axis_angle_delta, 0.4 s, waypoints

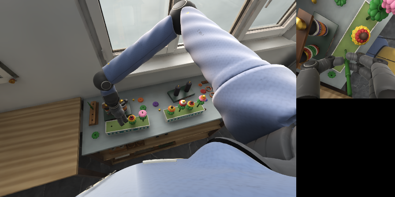R 523 67 891, 0 1 -100, -91 -42 -1, 3, tips 0 -15 159, 15 9 159, -15 13 160. Base. Head -15 55. Camera 127 -23 1651, 55 -15 -82, -26 -97 0

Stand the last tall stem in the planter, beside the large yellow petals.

position: 0.0 0.0 -0.6; gripper: 0.0; thumb: 0.0 0.2 -0.1; index: 0.0 -0.1 -0.1; middle: 0.0 -0.5 -0.2
base: 0.0 0.0 0.0
head: 0.1 0.0
